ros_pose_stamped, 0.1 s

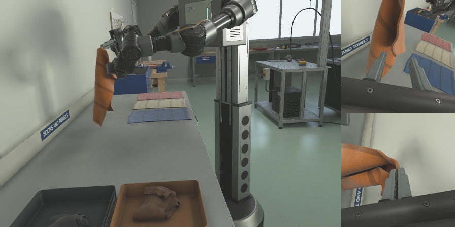R 606 -164 1277, 94 22 -26, 26 6 97, 3. L 612 -32 1164, -17 -95 -26, -98 18 0, 43. Base. Camera 1126 1220 1321, -52 -81 -27, -83 55 -5
right_pose: {position: {x: 0.6062, y: -0.1640, z: 1.2769}, orientation: {x: 0.496, y: 0.621, z: 0.476, w: 0.377}}
right_gripper: {position: 0.0032}
left_pose: {position: {x: 0.6119, y: -0.0316, z: 1.1645}, orientation: {x: 0.508, y: -0.608, z: 0.392, w: 0.467}}
left_gripper: {position: 0.0434}
base: {forward: 0.0000, left: 0.0000, turn_left: 0.000}

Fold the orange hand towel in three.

right_pose: {position: {x: 0.6050, y: -0.1609, z: 1.2780}, orientation: {x: 0.494, y: 0.622, z: 0.475, w: 0.379}}
right_gripper: {position: 0.0000}
left_pose: {position: {x: 0.6111, y: -0.0285, z: 1.1649}, orientation: {x: 0.510, y: -0.607, z: 0.393, w: 0.466}}
